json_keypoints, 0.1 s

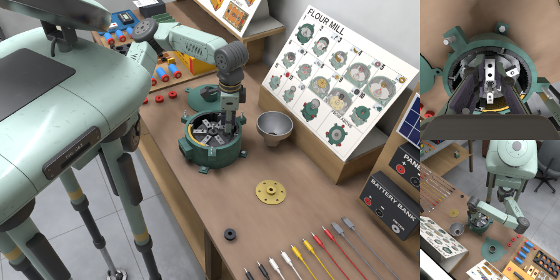R 476 -221 909, 0 0 -100, -86 -51 0, 16. Base. Camera -224 -598 1651, 59 38 -71, 53 -85 0
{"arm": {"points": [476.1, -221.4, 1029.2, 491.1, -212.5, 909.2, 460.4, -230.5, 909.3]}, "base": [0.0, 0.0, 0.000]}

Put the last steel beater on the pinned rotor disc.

{"arm": {"points": [476.0, -221.2, 1021.2, 484.4, -216.4, 901.2, 467.1, -226.5, 901.2]}}
